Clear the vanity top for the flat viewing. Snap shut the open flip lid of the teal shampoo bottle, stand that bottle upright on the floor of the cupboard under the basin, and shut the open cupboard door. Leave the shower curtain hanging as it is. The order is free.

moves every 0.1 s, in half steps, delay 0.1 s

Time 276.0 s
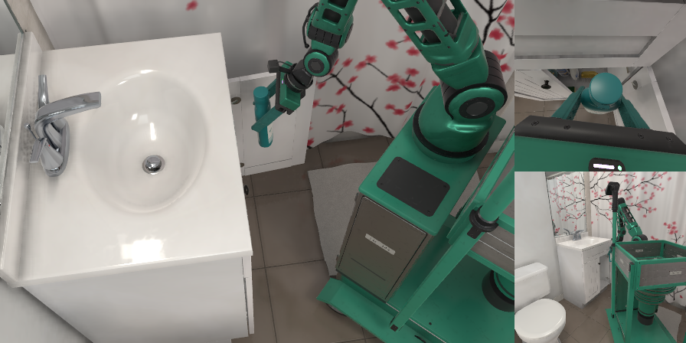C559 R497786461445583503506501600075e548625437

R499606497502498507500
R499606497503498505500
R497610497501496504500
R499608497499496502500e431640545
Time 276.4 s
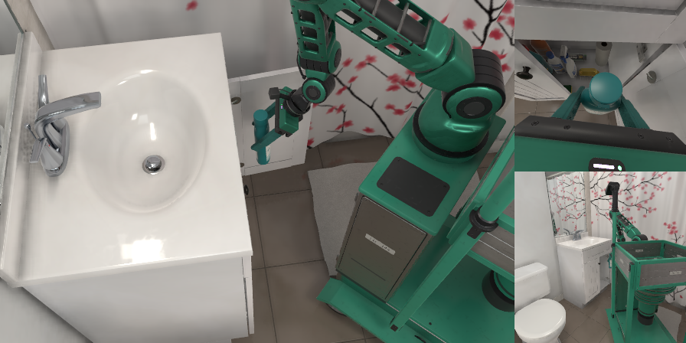C559 R496813461441581502504500600075e522657448

R499608497500496500500
R498606493500496500500
R496608494
R491608495500496500500
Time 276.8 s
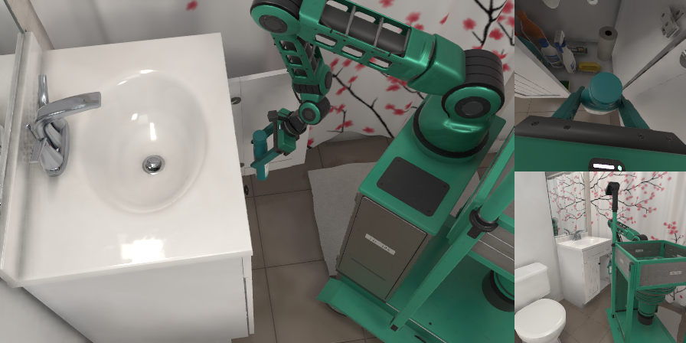C559 R495834460441581501502500600075e514677453

R481604494e473616493
R471604493e477610480
R461596491500498500500e484596478
R448588491
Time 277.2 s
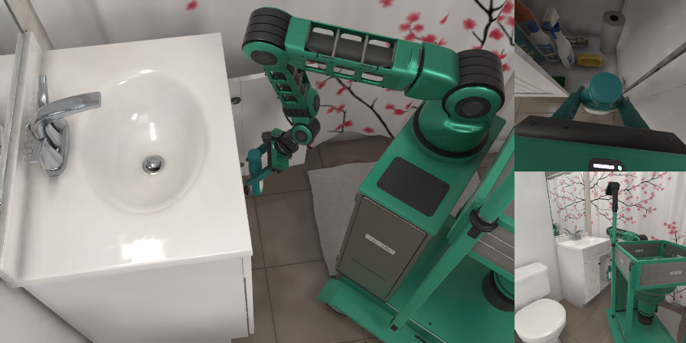C559 R489860459441581499499500600075e508705452

R438580490
R422572487
R413562489
R408552487
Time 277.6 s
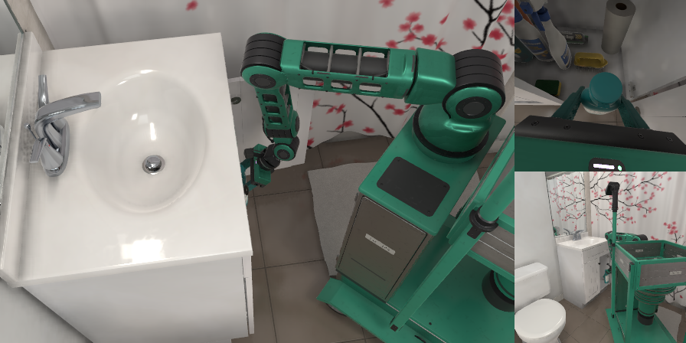C559 R473877457441581499499500600075e507717448

R411548488
R424540488
R444530490
R462524494500498500500
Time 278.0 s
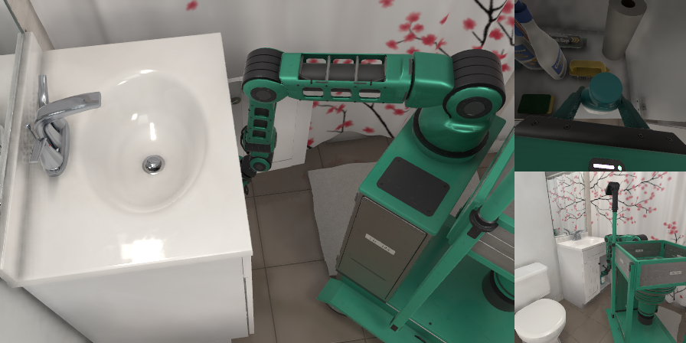C559 R458886455441581499499500600075e507724446

R478522497
R488522498
R492524498
R498526499
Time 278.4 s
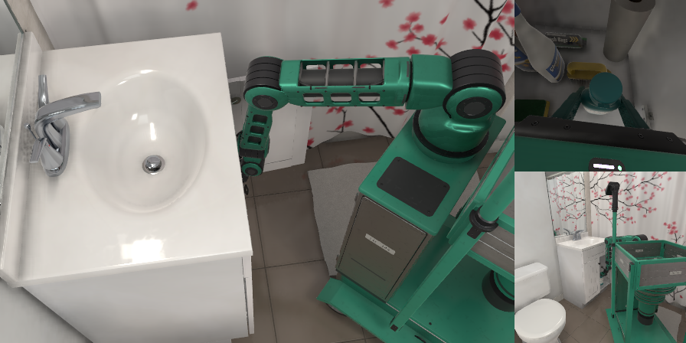C559 R453893454441581498498500600075e508732446

R501522498
R503512499
hold
hold
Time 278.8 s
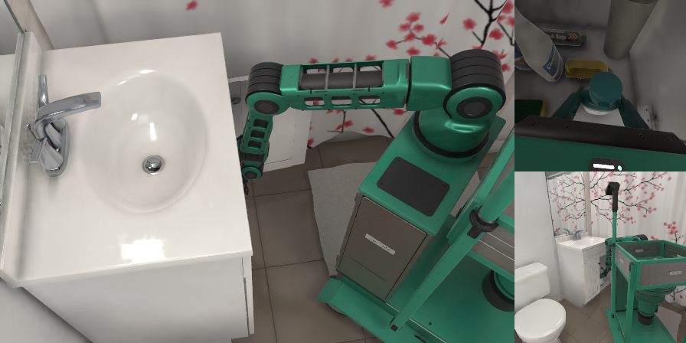C559 R452895454441581499498500600075e508735446

R503496499
hold
R500496500
hold
R503496499
hold
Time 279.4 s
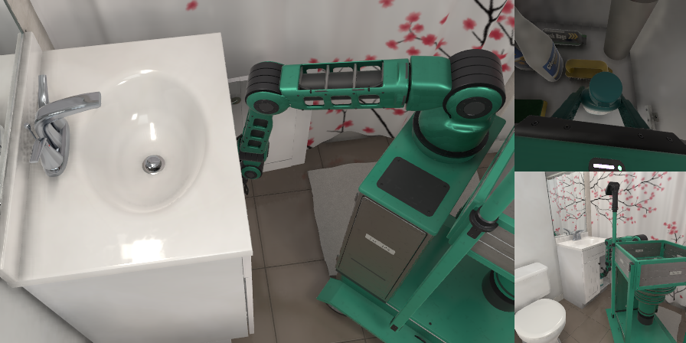C559 R452895454441581498498500600075e508735446

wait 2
R500498500500500500533
R500500500
R502504501
hold
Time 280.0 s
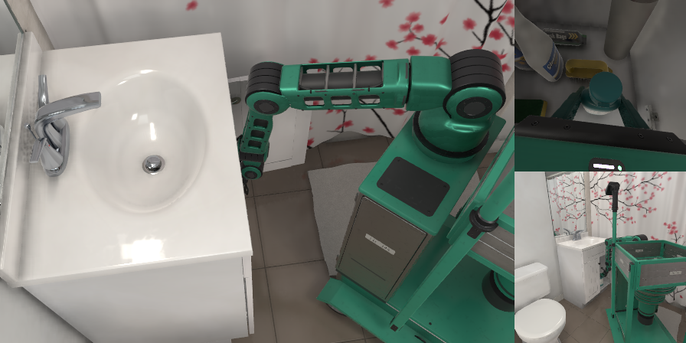C559 R452895454441581499498500600075e508735446

hold
R500498500
hold
hold
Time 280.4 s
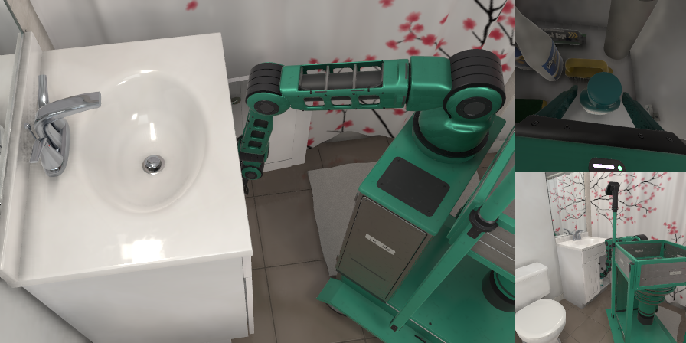C559 R453896454441581499498500600108e508736446

hold
hold
hold
R501498503
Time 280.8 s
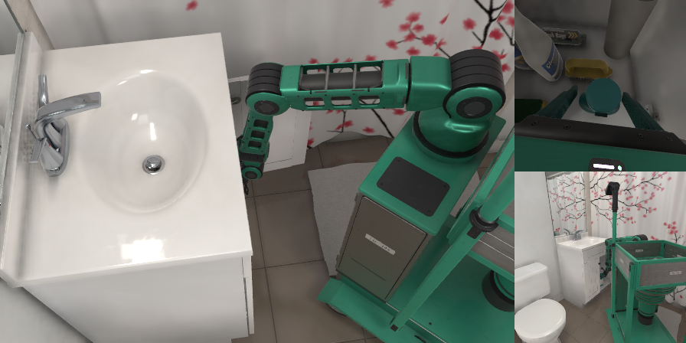C559 R453896454441581499498500600108e508736446

hold
hold
R501496498
hold
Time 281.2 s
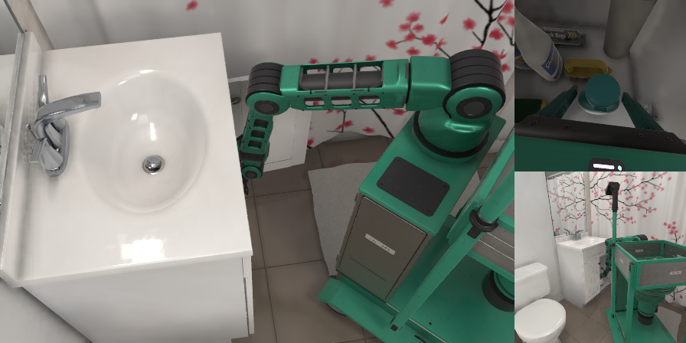C559 R453896454441581499498500600108e508736446

hold
hold
R521480501
R544460502
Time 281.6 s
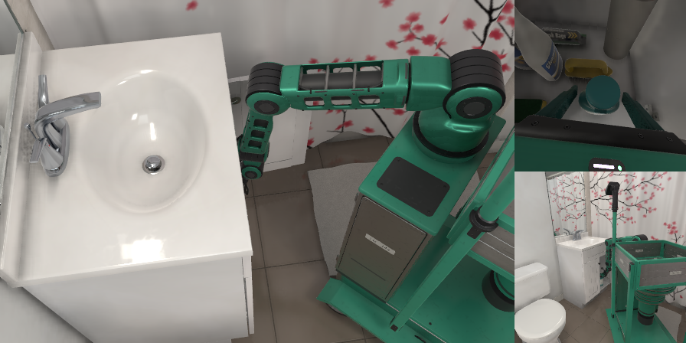C559 R454895454441581499498500600108e508735446

R563440502
R575432501
R578424505500504500500
R578422506501506498500
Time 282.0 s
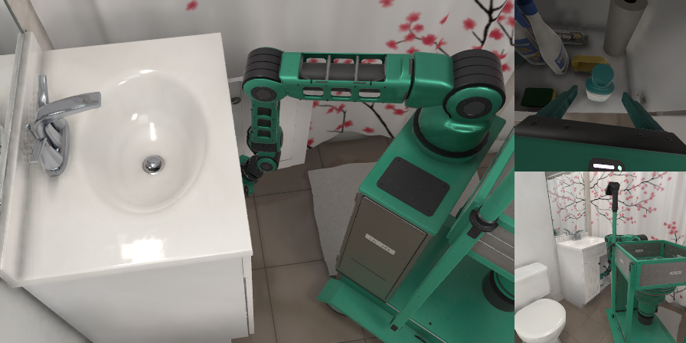C559 R469881455441581499499500600108e507721447

R573418509501510498500
R570414517499514497500e503434511
R565414521499520496500
R561410524499524496500
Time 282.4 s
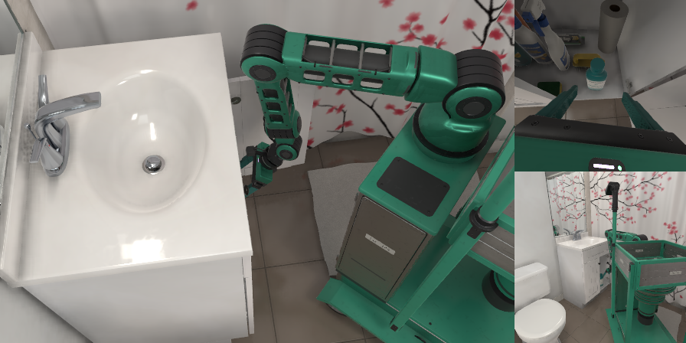C559 R482866458443582504507500600108e507708448

R557410525499524496500
R554406528499524496460
R547402530499524496460
R542400533499524496460e527406490
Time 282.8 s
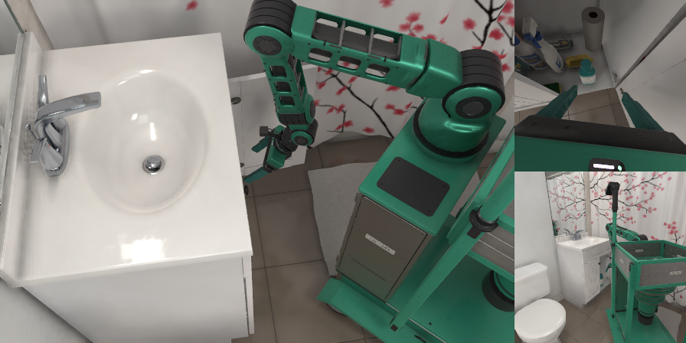C559 R494846463447584513524500597108e510689449

R536398533499524496500
R531396533499522496460
R524396535499522497460
R520396536501520498460
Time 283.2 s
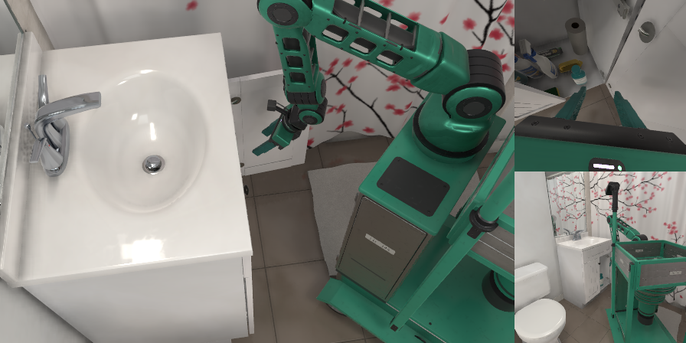C559 R501825470452585520540501592068e517666446

R516394535501520498460
R516394535501520498464
R516396535501520498500
R517394537501520498500
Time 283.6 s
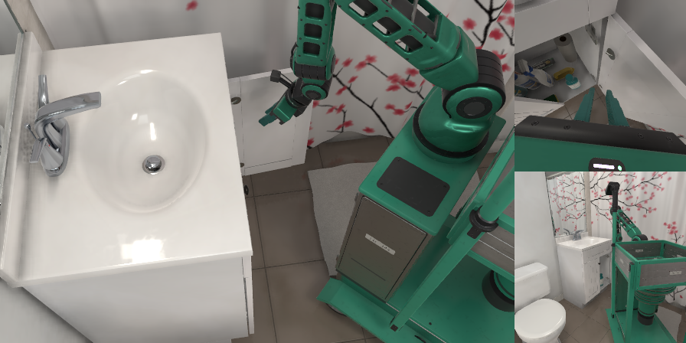C559 R505800479457586528555500584002e537636442

R516400541499520497500
R516404556501522498500
R510426573501522498500
R506446590500524500500e524486525
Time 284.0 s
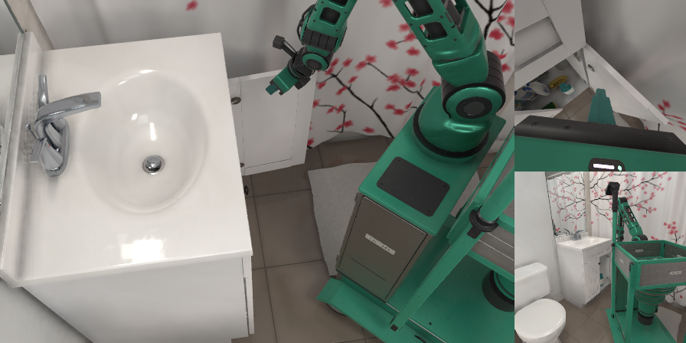C559 R508781490463586534567500574000e556620442

R504472604500522500500e493512540
R501490606500520500500e474526548
R502512597500516500500
R502530572500512500500
